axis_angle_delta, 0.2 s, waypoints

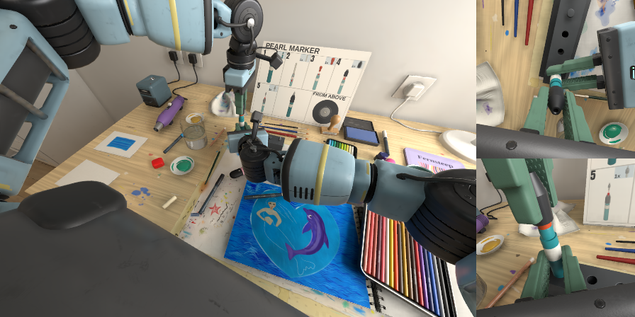R 613 210 61, 79 55 -25, 58 -82 2, 17. L 614 214 132, 1 -1 -100, -99 -12 -1, 19. Base. Head 26 51. Camera 225 34 410, 57 28 -77, 44 -90 0

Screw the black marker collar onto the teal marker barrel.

right position: 0.0 0.0 0.0; gripper: 0.0
left position: 0.0 0.0 -1.1; rotation: 0.79 -0.42 0.45 0.1; gripper: 0.0
base: 0.0 0.0 0.0
head: -0.1 0.0
